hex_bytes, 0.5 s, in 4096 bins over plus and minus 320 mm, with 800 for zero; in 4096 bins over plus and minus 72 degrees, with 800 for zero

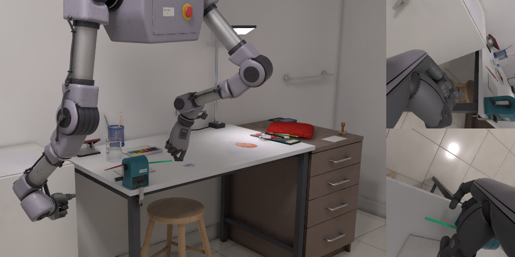R -78 533 1947, -52 59 62, 8 76 -65, 31, tips 15 15 110, 24 79 112, 5 43 74, -11 40 66, -27 38 59. L -396 612 1625, 67 8 74, 68 -46 -57, 0, tips 21 -44 80, 20 -47 125, 5 -44 74, -11 -40 67, -27 -38 59. Base. Camera 660, 0 22 97, 100 -1 0

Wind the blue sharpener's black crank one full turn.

8047FA7F1800800800AC18008008008008008008008008008008008008008008007FE7FF800800800800FFF8008008008008008008008008008008008008008008008017F7800
